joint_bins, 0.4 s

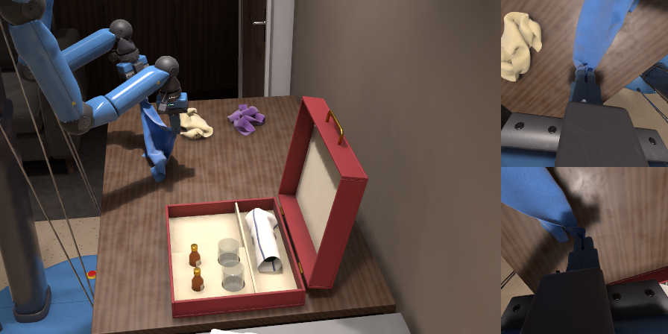R joints -33 10 99 1 -102 -50, 444 24 172, 9 7 -99, 99 -12 8, 1. L joints 1 -21 139 7 -104 -54, 335 197 224, 23 -11 -97, -80 -58 -13, 2. Torso joints 813. Base. Camera 431 -1816 1172, 12 84 -53, 99 -13 1

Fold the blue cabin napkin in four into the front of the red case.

139 121 155 129 121 113 0 119 139 132 130 119 197 0 128 128 128 128
